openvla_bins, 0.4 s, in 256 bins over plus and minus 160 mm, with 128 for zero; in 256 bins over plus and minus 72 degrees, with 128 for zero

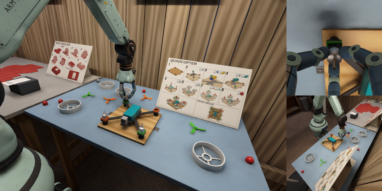R -95 4 724, -5 89 45, 59 39 -71, 16, tips 0 -16 146, 14 8 146, -14 8 146. Base. Camera 406, 7 -89 -45

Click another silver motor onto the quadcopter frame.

127 133 130 128 128 128 2 128 128 128 128 128 128 129 127 128 128 128 128
